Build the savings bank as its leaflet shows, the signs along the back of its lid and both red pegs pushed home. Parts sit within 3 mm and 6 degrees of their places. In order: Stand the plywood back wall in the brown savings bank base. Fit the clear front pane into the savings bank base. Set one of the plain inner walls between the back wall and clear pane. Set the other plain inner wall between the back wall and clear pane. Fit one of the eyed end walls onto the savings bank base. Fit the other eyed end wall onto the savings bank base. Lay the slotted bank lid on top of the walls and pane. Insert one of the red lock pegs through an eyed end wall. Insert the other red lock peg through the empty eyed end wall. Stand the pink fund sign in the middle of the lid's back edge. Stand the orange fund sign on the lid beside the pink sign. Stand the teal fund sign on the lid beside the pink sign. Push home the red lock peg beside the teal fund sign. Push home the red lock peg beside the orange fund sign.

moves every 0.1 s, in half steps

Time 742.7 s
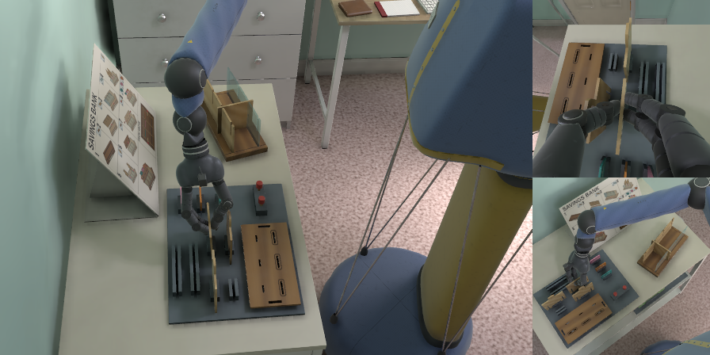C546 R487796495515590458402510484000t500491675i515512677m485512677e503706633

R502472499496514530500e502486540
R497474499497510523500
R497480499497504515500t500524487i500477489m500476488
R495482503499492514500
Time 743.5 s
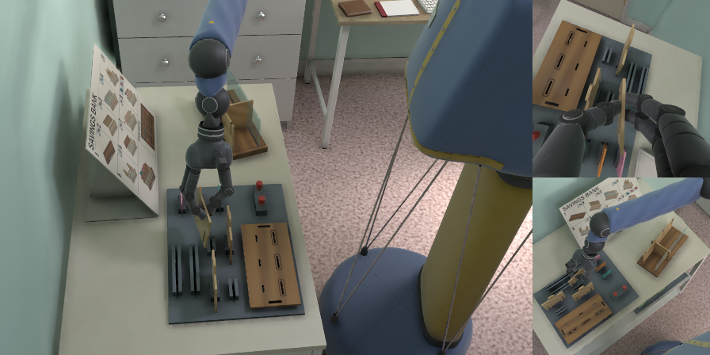C546 R484788500495590457408479466000t500491674i515512677m485512678e502697643

R497484527504454528500e499454526
R497484531507452528500
R497484531507452528500
R498484533507452528500
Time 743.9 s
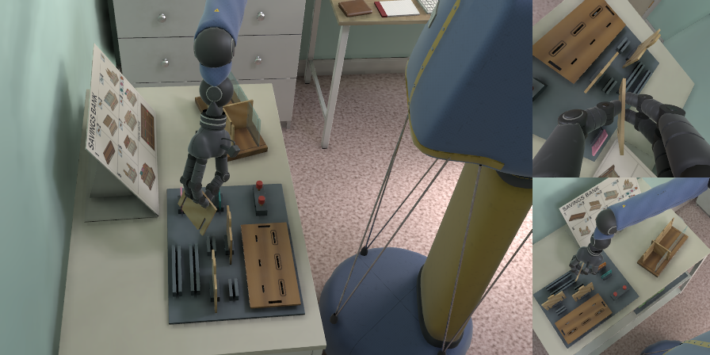C546 R483785507491590458433463436000t500491674i515512677m485512678e502688648

R497484536507454528500e504460532
R499484539509454527500e504454532
R498482542509452527500e504458532
R499484544509452527500
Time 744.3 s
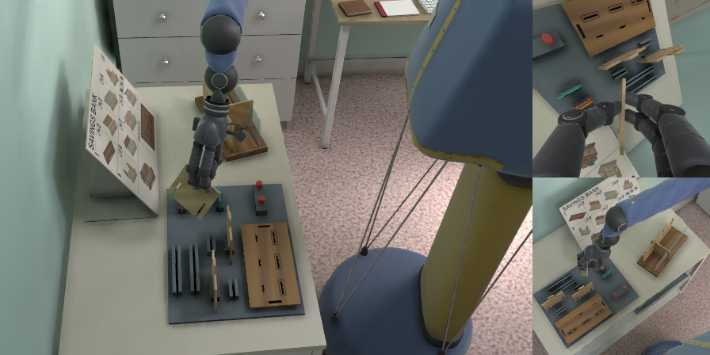C546 R482781516486590459469457415000t500491674i515512677m485512678e503678655

R499480544509452527500
R501484547511454528500e512454537
R501482547513454527500
R502482549513454527500
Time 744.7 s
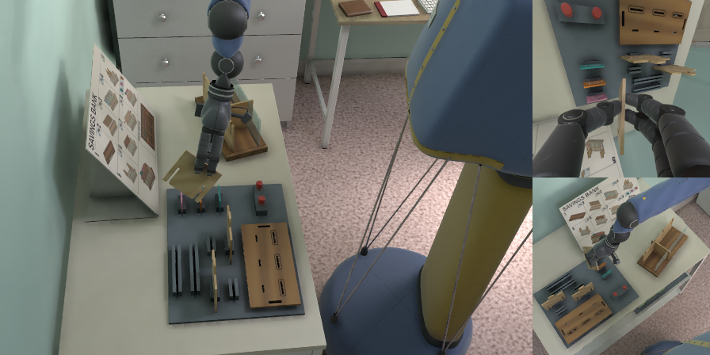C546 R482778527481590461509462408000t500491674i515512677m485512678e506668662

R502482552512454525500
R503482554514454524500t500523488i500476488m500475487
R503482554514454524500e519460538
R503482554515454523500
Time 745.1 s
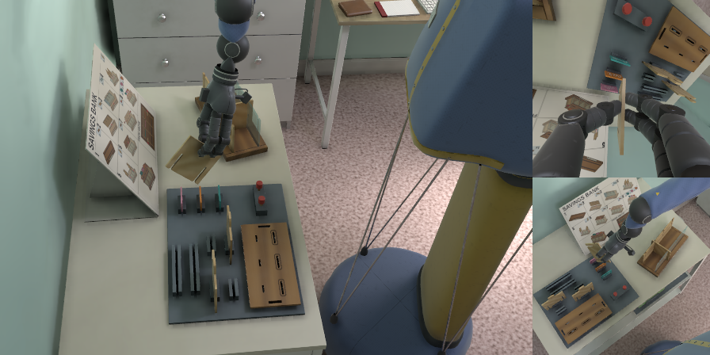C546 R482775539477590463546476415000t500491674i515512677m485512677e510660671

R503482554515454523500
R505484554515454523500
R506482556515454523500e526466543
R506484556517454522500e527464544
